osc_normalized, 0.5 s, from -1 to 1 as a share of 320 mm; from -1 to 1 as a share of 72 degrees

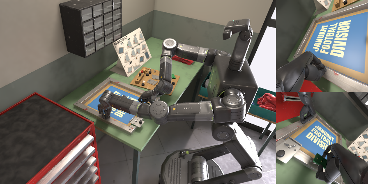R 436 -24 72, 0 -1 -100, 93 -36 0, 15, tips 18 26 107, 18 66 108, 6 45 63, -10 43 56, -22 42 51. L 653 94 40, -7 15 -99, -49 86 16, 0, tips 12 -44 123, 21 -45 123, 5 -49 124, -12 -51 122, -28 -88 110. Base. Camera 336 986 975, 12 -78 -61, -98 -19 5

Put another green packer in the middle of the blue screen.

[0.004, 0.014, -0.029, 0.003, 0.001, 0.006, 1.00, 0.000, 0.000, 0.000, 0.000, 0.000, 0.000, 0.000, 0.000, 0.000, 0.000, 0.000, 0.000, 0.000, 0.000, 0.000, 0.000, 0.000, 0.000, 0.000, 0.000, 0.000, 0.99, 0.000, 0.000, 0.000, 0.000, 0.000, 0.000, 0.000, 0.000, 0.000, 0.000, 0.000, 0.000, 0.000, 0.000, 0.000, 0.000, 0.000, 0.000]
